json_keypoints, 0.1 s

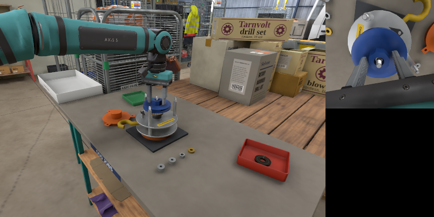R 713 7 155, 0 -1 -100, -47 88 -1, 50. Base. Camera 260 -521 454, 61 66 -43, 74 -67 2
{"arm": {"points": [712.7, 7.3, 274.6, 729.2, -24.6, 154.9, 696.3, 37.6, 154.4]}, "base": [0.0, 0.0, 0.000]}

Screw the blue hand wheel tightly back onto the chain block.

{"arm": {"points": [712.1, 5.9, 274.5, 739.9, -15.2, 154.4, 684.0, 27.6, 154.6]}, "base": [-0.1, 0.0, 0.000]}
